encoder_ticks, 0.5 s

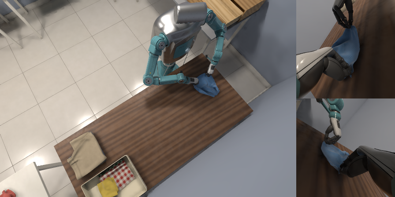R joints 37 42 -62 117 33 -36 15, 429 -47 63, 20 27 -94, 56 76 34, 0, tips 15 36 125, 21 48 125, 6 48 125. L joints 27 44 -48 115 41 -55 4, 415 142 16, 1 -2 -100, -68 74 -2, 0, tips 14 -36 123, 21 -42 123, 5 -47 125. Torso joints 305. Base. Camera 650 -747 1487, -24 17 -96, 57 82 0
2464,2528,1348,3375,2421,1633,2215,0,15,36,125,21,48,125,6,48,125,2358,2554,1504,3360,2519,1423,2099,0,14,-36,123,21,-42,123,5,-47,125,305,0,0,2048

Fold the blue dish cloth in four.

2479,2522,1398,3471,2371,1454,2341,0,20,70,109,18,26,113,5,37,119,2389,2560,1562,3469,2508,1320,2218,0,18,-64,110,18,-27,114,5,-36,118,305,0,0,2048
